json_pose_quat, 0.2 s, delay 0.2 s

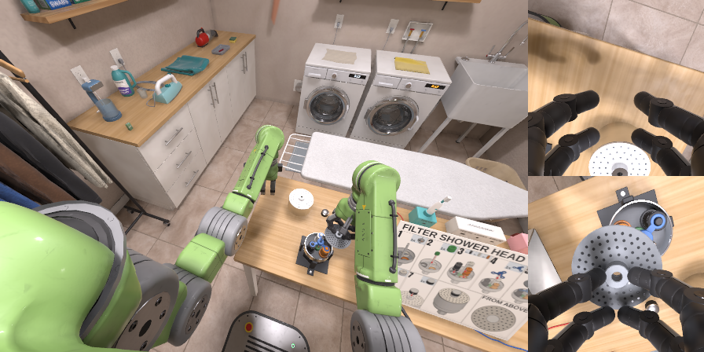R 452 -124 1069, -1 0 -100, 32 95 -1, 17, tips 18 -15 147, 18 18 147, -18 9 144, -18 -9 144. L 578 163 1013, 0 0 -100, 97 26 0, 29, tips 18 22 147, 18 -22 147, -18 -22 146, -18 22 147. Base. Camera 108 24 1682, 60 20 -77, 32 -95 0
{"right": {"position": [0.452, -0.124, 1.069], "rotation": [0.005, -0.160, -0.987, 0.002], "gripper": 0.017, "thumb": [0.018, -0.015, 0.147], "index": [0.018, 0.018, 0.147], "middle": [-0.018, 0.009, 0.144], "ring": [-0.018, -0.009, 0.144]}, "left": {"position": [0.578, 0.163, 1.013], "rotation": [0.001, -0.610, -0.793, 0.001], "gripper": 0.029, "thumb": [0.018, 0.022, 0.147], "index": [0.018, -0.022, 0.147], "middle": [-0.018, -0.022, 0.146], "ring": [-0.018, 0.022, 0.147]}, "base": [0.000, 0.000, 0.000]}

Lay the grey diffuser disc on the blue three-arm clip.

{"right": {"position": [0.445, -0.079, 1.066], "rotation": [0.000, -0.053, -0.999, -0.002], "gripper": 0.002, "thumb": [0.018, -0.006, 0.143], "index": [0.018, 0.005, 0.142], "middle": [-0.018, 0.005, 0.143], "ring": [-0.018, -0.006, 0.143]}, "left": {"position": [0.577, 0.164, 1.013], "rotation": [0.001, -0.610, -0.793, 0.002], "thumb": [0.018, 0.023, 0.147], "ring": [-0.018, 0.022, 0.146]}}
